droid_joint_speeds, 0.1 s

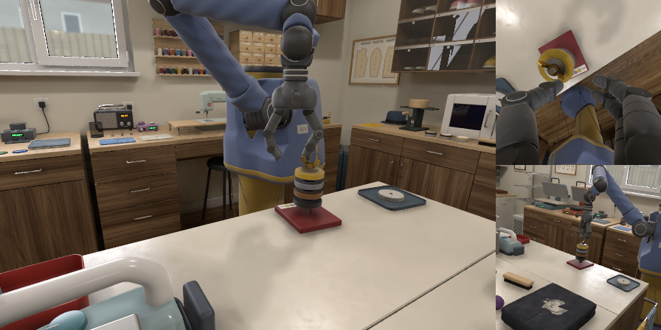R joints 9 134 -2 124 -69 40 -91, 475 -556 1059, 0 0 -100, -79 -61 0, 51, tips 0 -38 176, 15 35 178, -15 36 178. Torso joints 494. Base. Camera 920 -1146 1242, -69 67 -29, 69 72 1

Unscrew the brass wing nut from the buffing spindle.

[-0.10, -0.01, -0.06, -0.22, -0.05, 0.01, 0.10, 0.67, 0.000, 0.000, 0.000, 0.000, 0.000, 0.000, 0.000, 0.000, 0.000, 0.001, 0.000, 0.000, 0.00]
